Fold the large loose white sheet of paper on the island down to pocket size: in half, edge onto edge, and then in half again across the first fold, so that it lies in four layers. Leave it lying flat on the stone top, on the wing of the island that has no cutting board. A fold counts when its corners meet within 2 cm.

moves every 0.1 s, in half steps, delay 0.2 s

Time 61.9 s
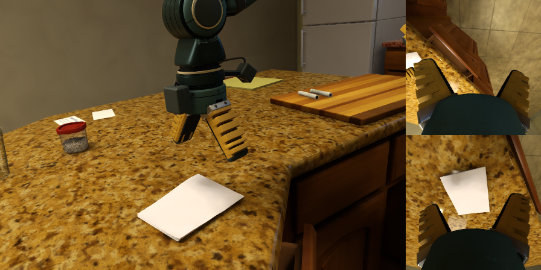C520 R502542365499600500566500425084e575464402 L561513319500600500543500410087e640438304

R538448510
R514482503
hold
R498502498
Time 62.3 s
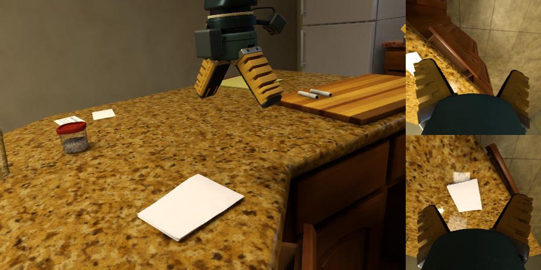C520 R511529367499600500566500425087e582454406 L561513319500600500543500410087e640438304

hold
R502498500
hold
hold
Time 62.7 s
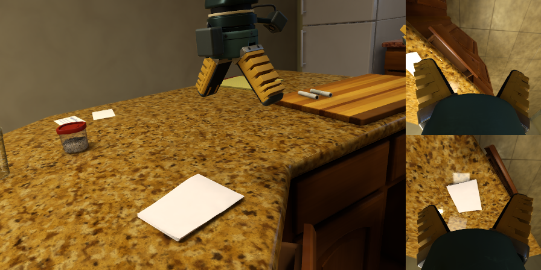C520 R511529367500600500566500425087e582454406 L561513319500600500543500410087e640438304

hold
hold
hold
hold
